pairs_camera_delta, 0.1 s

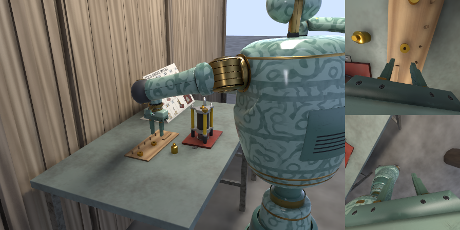R 608 -231 1444, 4 94 35, 89 -19 41, 48. L -76 86 1447, 3 93 36, -84 -16 51, 42. Base. Camera 654, -4 -93 -36

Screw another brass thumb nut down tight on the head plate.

R: position x=+0 y=+0 z=+0 | L: position x=-1 y=+2 z=-2 rotation rx=+0.0 ry=+0.2 rz=+0.1 | base forward=+0 left=+0 turn_left=+0.0
